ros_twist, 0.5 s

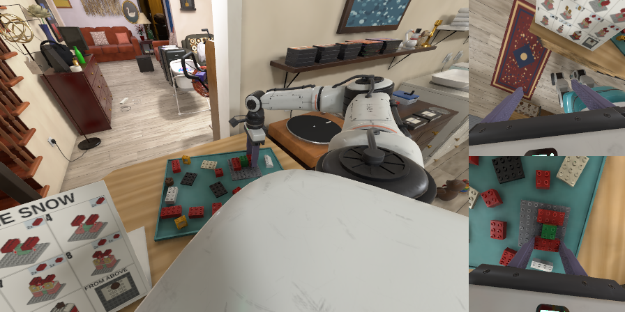R 327 -599 40, 0 0 -100, 66 -75 0, 62. L 269 258 382, 0 0 -100, 0 -100 0, 128. Base. Head -60 40. Camera 112 -74 532, 38 -66 -65, -87 -50 0

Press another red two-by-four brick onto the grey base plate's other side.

right_twist: {linear: {x: 0.006, y: 0.008, z: -0.012}, angular: {x: -0.01, y: -0.01, z: 0.00}}
right_gripper: {position: 0.052}
left_twist: {linear: {x: 0.000, y: 0.000, z: 0.000}, angular: {x: 0.00, y: 0.00, z: 0.00}}
left_gripper: {position: 0.128}
cmd_vel: {linear: {x: 0.000, y: 0.000}, angular: {z: 0.000}}
head: {pan: 0.00, tilt: 0.00}
